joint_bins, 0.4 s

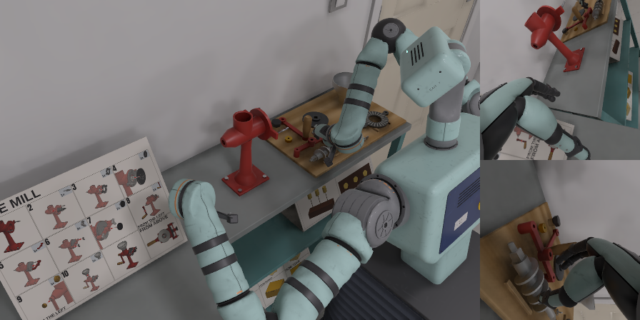R joints 129 25 -114 125 -150 114 -96, 428 -73 894, 16 -49 -86, 98 -1 19, 48, tips 13 9 104, 18 69 105, 3 70 105. L joints -11 67 54 119 139 -113 13, 336 446 984, 0 0 -100, -77 64 0, 81, tips 13 10 103, 18 -89 104, 3 -89 105. Torso joints 180. Base. Camera -236 818 1779, 58 -47 -67, -63 -77 0

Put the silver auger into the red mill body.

128 111 111 121 135 109 152 152 128 128 128 128 128 128 128 128 128 128 128 128 128 128 128 128 255 128 128 128 128 128 128 128 128 128 128 128 128 128
